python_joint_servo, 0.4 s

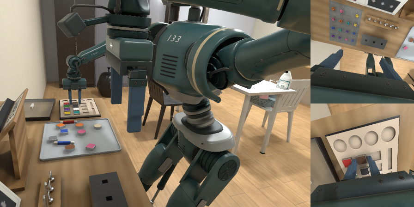R joints 91 83 -116 95 -92 66 -78, 376 -494 27, 0 1 -100, -100 -1 0, 33. L joints -20 112 42 122 118 -95 45, 333 316 310, 0 0 -100, 0 -100 0, 110. Torso joints 373. Base. Camera 428 661 455, -38 -86 -34, -92 37 9
right.servo_j([1.593, 1.452, -2.021, 1.661, -1.600, 1.144, -1.367])
right.gripper.move(0.033)
left.servo_j([-0.356, 1.946, 0.730, 2.126, 2.052, -1.663, 0.778])
left.gripper.move(0.110)
torso.move(0.373)
base.move(0.000, 0.000, 0.000)

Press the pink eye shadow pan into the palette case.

right.servo_j([1.617, 1.459, -1.974, 1.808, -1.645, 1.219, -1.159])
right.gripper.move(0.041)
left.servo_j([-0.357, 1.946, 0.729, 2.126, 2.051, -1.662, 0.778])
